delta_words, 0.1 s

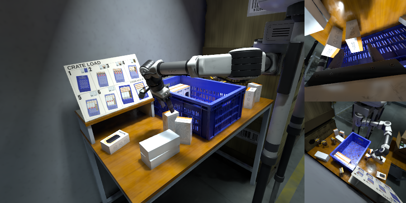R 46 351 747, 33 93 18, -49 0 87, 70. Base. Camera 1327, -3 39 92, 100 9 0

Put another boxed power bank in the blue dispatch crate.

R right 4 down 10 away 3 B500500500
